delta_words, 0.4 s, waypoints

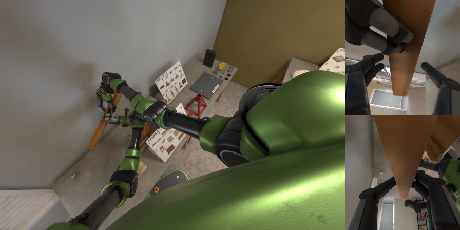R -420 656 417, -9 89 -45, 98 -1 -21, 12, tips 0 -14 144, 12 15 146, -12 15 146. L -416 671 366, -100 -2 1, -2 99 14, 78, tips 0 48 145, 12 -46 146, -12 -46 147. Base. Camera 1046, 0 86 52, 100 0 0

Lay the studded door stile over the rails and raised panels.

R right 12 down 7 away 4 tipaway 0 close 11t500531481i500475488m500475487 L right 38 up 38 near 36 tipaway 5 cw 11 tipleft 9 open 2t500501500i500499500m500499500 B500500500
